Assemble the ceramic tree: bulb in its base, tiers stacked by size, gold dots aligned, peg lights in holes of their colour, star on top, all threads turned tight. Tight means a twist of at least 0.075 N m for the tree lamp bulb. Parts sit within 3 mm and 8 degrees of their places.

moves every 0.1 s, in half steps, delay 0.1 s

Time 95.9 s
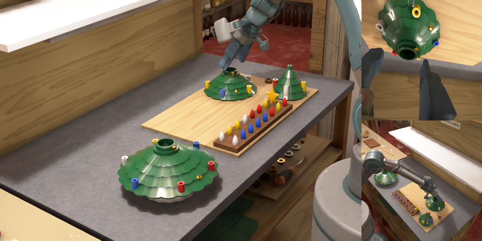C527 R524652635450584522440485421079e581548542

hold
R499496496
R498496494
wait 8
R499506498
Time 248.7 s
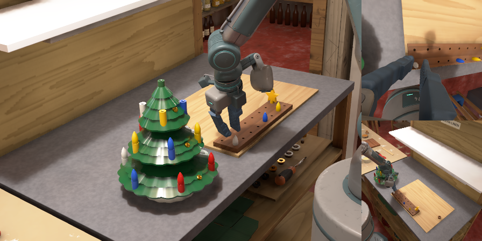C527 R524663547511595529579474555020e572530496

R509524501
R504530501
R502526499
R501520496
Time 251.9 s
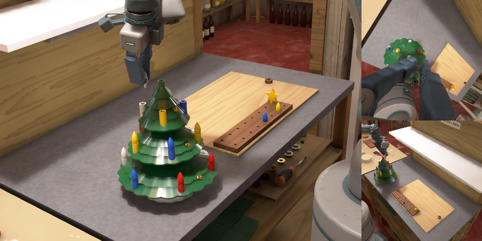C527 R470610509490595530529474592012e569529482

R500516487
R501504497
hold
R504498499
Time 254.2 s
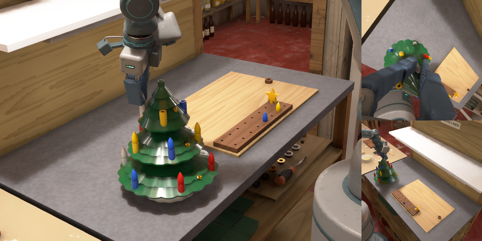C527 R468621509489595529526475593012e566530482

R504498501500500500508
hold
hold
R502492499
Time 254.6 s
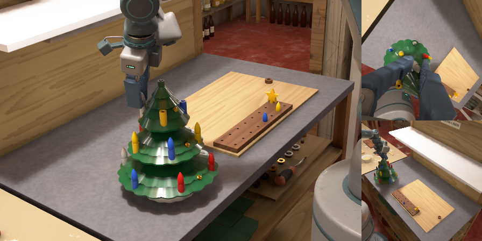C527 R468621509489595529525475593020e566530482

R503482501
R503466503
R505452503
R510446512502506499500
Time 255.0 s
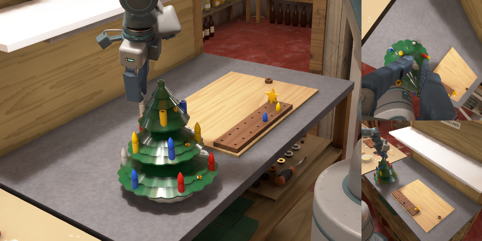C527 R468616509489595529525475593020e567530482

R522448529502514499500
R534460548502522499500
R549474562502528499500
R564496572500532500500
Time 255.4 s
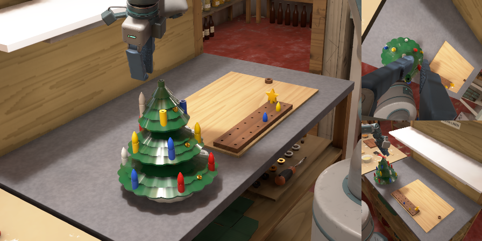C527 R473607517493595531537474589020e570529483

R583518577497536499500
R593534576497538497500
R594544571496536495500
R592552567496534495500
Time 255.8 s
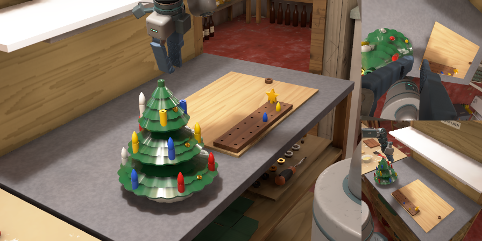C527 R493613535504596528561475575020e578527487

R592554566497534497500
R591554564497534497500
R591556564497534497500
R590558566497534497500
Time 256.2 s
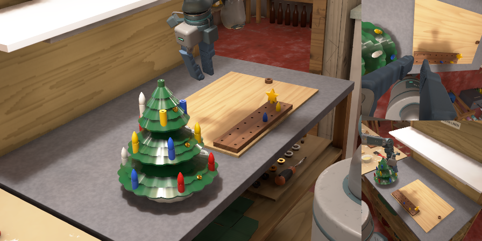C527 R510624548511596524576476560020e580527489

R589558564496534495500
R591558564496536495500
R589560562497534497500
R589558562497534497500
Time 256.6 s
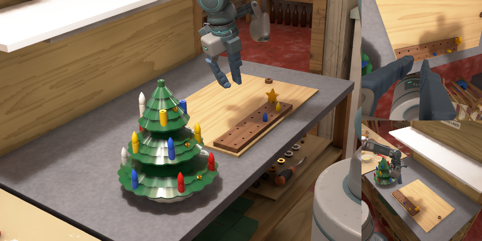C527 R532639564519597515590476536020e580528498

R589560562497534497500
R587560563497534497500
R587560563497534497500
R579558559497530497500
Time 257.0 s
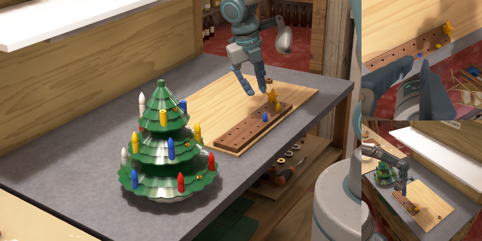C527 R548651576523597507596476516020e578531508

R571552551499526496500
R554542540499522498500
R538532528499516498500
R522520516499508498500
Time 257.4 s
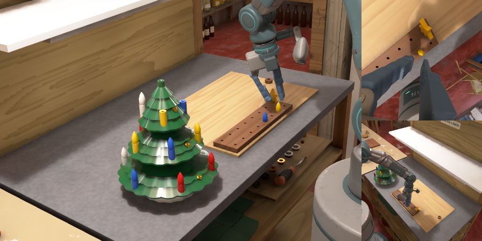C527 R563662587525597499597475497020e578537523

R510508505
R504500499502500499500
hold
R499498498
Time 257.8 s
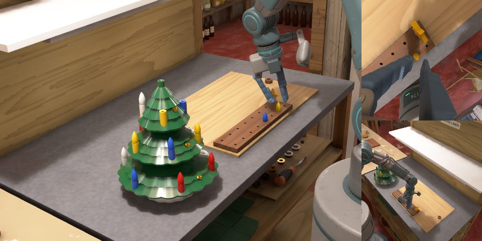C527 R565664588526597499597474496020e579538525

hold
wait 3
R499498496
hold
hold
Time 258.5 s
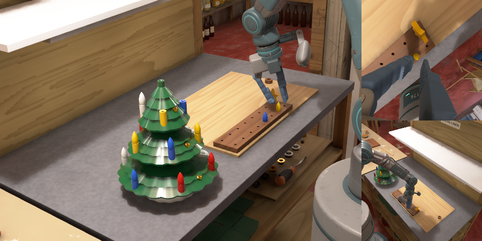C527 R564664588526597499596474496020e578538525

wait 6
R501504497
R504512499
R504522499
R502528499
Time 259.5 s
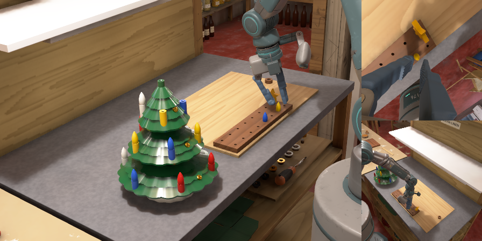C527 R565666588526597499596474496020e578539526

R500526500
R497520499
R497510497
R497502497500500500490
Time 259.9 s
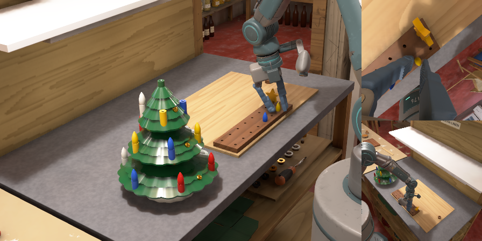C527 R564671589526597499596474496020e576541529

hold
hold
hold
R501496497
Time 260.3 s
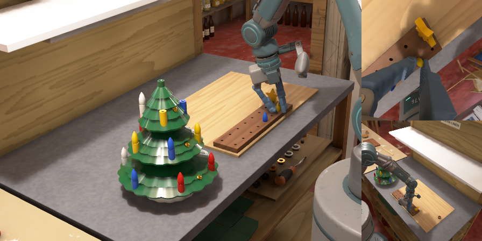C527 R564672589526597498596474496013e576541529

R501488497500500500496
R499476498
R496468493
R488464483
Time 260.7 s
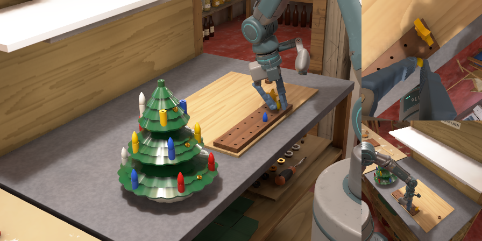C527 R564668588526597499596474496013e577539527

R475454466
R460442452
R448432435500500500500
R441428424
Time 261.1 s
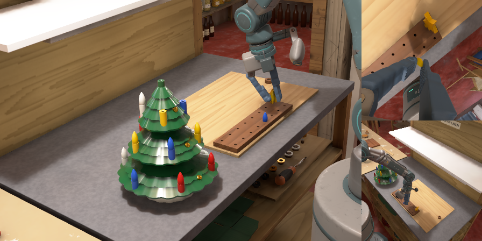C527 R555656579526597499596474496013e578534515

R437426419
R437426419
R436426422
R435426420
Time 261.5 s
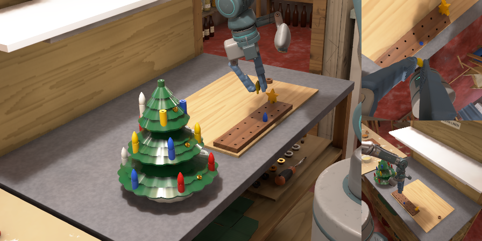C527 R543642563526596500596474496013e579530504

R437426419
R436428417
R436428417498502501500
R434430418
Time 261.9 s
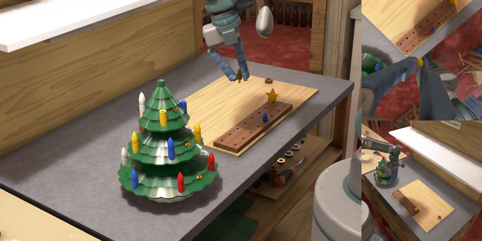C527 R529626546526597500596474496013e582527494

R434434416
R431438413
R428444411
R426452410
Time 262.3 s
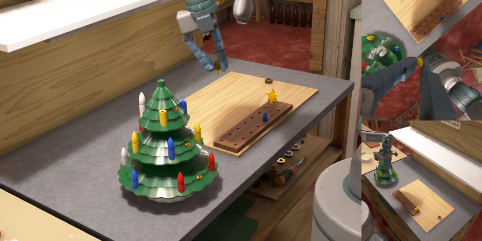C527 R514612527526596500596474496013e581527489

R423460409
R421468407
R421480407
R424496413499500503500
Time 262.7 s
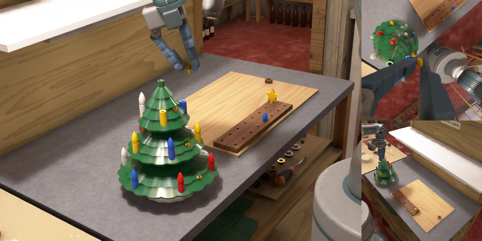C527 R497604508527596499596473496013e573528486

R438520429
R456540447
R476546470
R489542487
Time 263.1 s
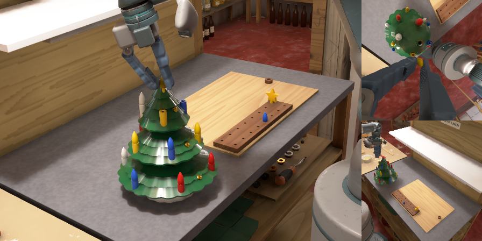C527 R484610493526596499596474496013e562532484

R499526496
hold
hold
hold
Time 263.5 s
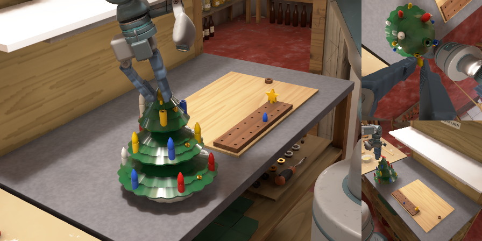C527 R483615493526597499596474496013e559533484

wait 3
R505498503
hold
R504498501
hold
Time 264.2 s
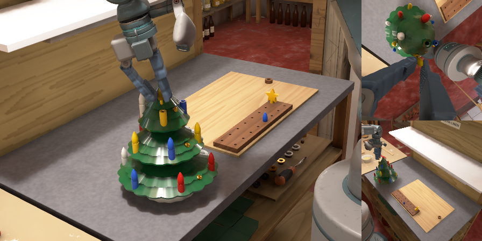C527 R483615493526597499597474496013e560533484

hold
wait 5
R504506499
R505514496
R505518496
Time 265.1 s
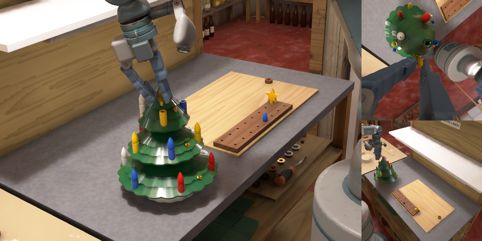C527 R483617493526597499597474496013e559533484

R506518498
R504518501
R504514501
R504508499
